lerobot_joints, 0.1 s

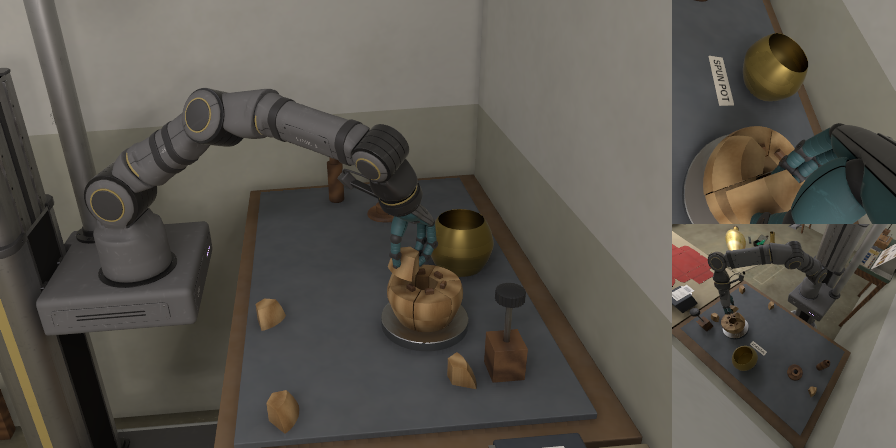R joints 14 48 -32 54 48 77 -77, 557 -212 159, -18 -10 -98, 82 54 -21, 29, tips 13 17 104, 18 58 105, 4 58 105. Torso joints 460. Base. Camera 415 -1100 694, 3 89 -46, 100 -6 -5
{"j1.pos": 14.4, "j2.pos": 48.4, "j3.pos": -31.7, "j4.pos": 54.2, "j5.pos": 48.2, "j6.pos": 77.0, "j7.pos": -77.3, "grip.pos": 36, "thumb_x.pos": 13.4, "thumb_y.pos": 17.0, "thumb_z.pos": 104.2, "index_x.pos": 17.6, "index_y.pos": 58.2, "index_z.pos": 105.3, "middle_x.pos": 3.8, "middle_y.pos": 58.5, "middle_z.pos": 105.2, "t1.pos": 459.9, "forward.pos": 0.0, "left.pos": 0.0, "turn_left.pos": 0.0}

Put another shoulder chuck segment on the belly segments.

{"j1.pos": 14.2, "j2.pos": 49.1, "j3.pos": -31.1, "j4.pos": 55.6, "j5.pos": 48.6, "j6.pos": 75.3, "j7.pos": -78.4, "grip.pos": 18, "thumb_x.pos": 14.8, "thumb_y.pos": 32.0, "thumb_z.pos": 100.6, "index_x.pos": 17.2, "index_y.pos": 48.5, "index_z.pos": 102.7, "middle_x.pos": 3.1, "middle_y.pos": 54.5, "middle_z.pos": 104.2, "t1.pos": 459.9, "forward.pos": 0.0, "left.pos": 0.0, "turn_left.pos": 0.0}
